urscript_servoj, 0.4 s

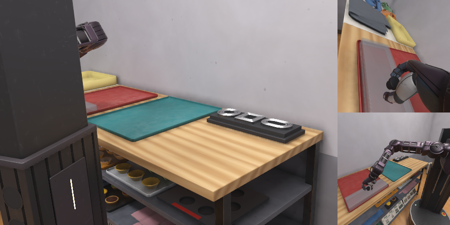R joints 43 97 -69 95 50 -58 92, 345 -601 47, 0 -1 -100, 30 -95 1, 39, tips 13 13 104, 20 65 105, 5 65 105, -8 33 55, -18 33 50. Torso joints 617. Base. Camera -741 608 428, 41 -86 -29, -91 -42 -5
servoj([0.7431, 1.6875, -1.2096, 1.6496, 0.8774, -1.0053, 1.6133])
rq_move(131)
set_thumb([0.013, 0.013, 0.104])
set_index([0.020, 0.065, 0.105])
set_middle([0.005, 0.065, 0.105])
set_ring([-0.008, 0.033, 0.055])
set_little([-0.018, 0.033, 0.050])
set_torso([0.617])
set_base([0.000, 0.000, 0.0000])

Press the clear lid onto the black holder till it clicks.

servoj([0.7440, 1.6870, -1.2070, 1.6661, 0.8702, -1.0185, 1.6265])
rq_move(151)
set_thumb([0.013, 0.019, 0.104])
set_index([0.020, 0.060, 0.105])
set_middle([0.005, 0.059, 0.105])
set_little([-0.017, 0.033, 0.050])
set_base([0.000, 0.000, 0.0004])
